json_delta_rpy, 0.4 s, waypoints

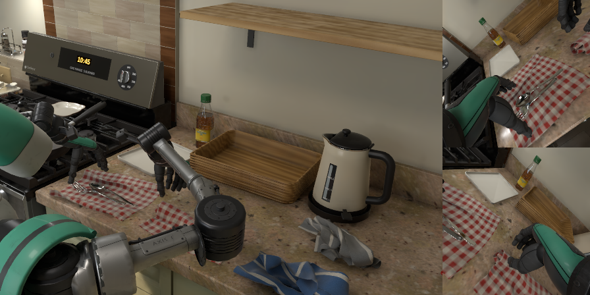R 563 -40 993, -2 5 -100, 99 17 -1, 26, tips 15 26 125, 21 67 125, 4 67 125, -13 68 122, -28 70 109. L 509 206 983, -1 -5 -100, -99 15 0, 96, tips 15 10 124, 21 -104 125, 4 -106 126, -12 -106 122, -28 -101 104. Base. Camera -308 -752 1638, 77 48 -42, 54 -84 4

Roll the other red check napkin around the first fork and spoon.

{"right": {"position": {"x": -18.7, "y": 18.3, "z": -0.9}, "rotation": {"roll": -0.3, "pitch": -0.6, "yaw": 0.0}, "grip": 0.30, "thumb": {"thumb_x": -0.1, "thumb_y": -1.5, "thumb_z": 0.0}, "index": {"index_x": 0.0, "index_y": 1.4, "index_z": 0.0}, "middle": {"middle_x": 0.0, "middle_y": 1.0, "middle_z": 0.0}, "ring": {"ring_x": 0.0, "ring_y": 1.5, "ring_z": 0.0}, "little": {"little_x": 0.0, "little_y": 1.4, "little_z": 0.0}}, "left": {"position": {"x": -11.5, "y": 16.9, "z": 0.0}, "rotation": {"roll": -0.3, "pitch": -0.6, "yaw": 1.1}, "grip": 0.88, "thumb": {"thumb_x": 0.1, "thumb_y": -8.6, "thumb_z": 0.5}, "index": {"index_x": -0.1, "index_y": 9.4, "index_z": 0.7}, "middle": {"middle_x": 0.0, "middle_y": 8.2, "middle_z": -0.5}, "ring": {"ring_x": 0.1, "ring_y": 9.3, "ring_z": 0.0}, "little": {"little_x": 0.1, "little_y": 3.9, "little_z": 1.7}}}
